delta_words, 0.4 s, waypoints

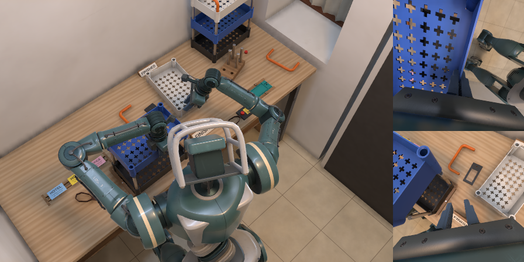R -29 1403 1048, -49 87 2, 4 -1 100, 27. L -128 1388 807, 0 100 0, 67 0 -75, 3. Base. Camera 2317, 1 84 55, 100 -1 0

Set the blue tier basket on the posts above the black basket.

L down 11 away 1 tipaway 0 close 3 B500500500
